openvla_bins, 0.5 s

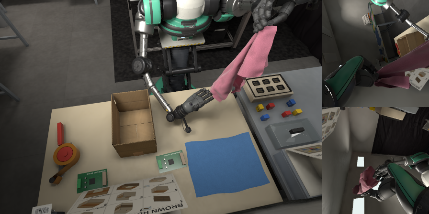R 204 -31 798, 24 -20 -95, 80 -51 31, 34, tips 15 22 124, 21 71 125, 4 71 125, -12 72 122, -28 74 110. L 274 -208 478, -49 87 4, 83 48 -28, 0, tips 16 -50 121, 19 -61 126, 3 -54 124, -13 -51 122, -27 -53 109. Base. Camera 1711, 0 -51 -86

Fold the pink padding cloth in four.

132 124 128 125 112 96 91 128 128 128 128 128 128 128 128 128 128 128 128 128 128 128 127 120 133 128 128 128 0 128 128 128 128 128 128 128 128 128 128 128 128 128 128 128 128 128 128
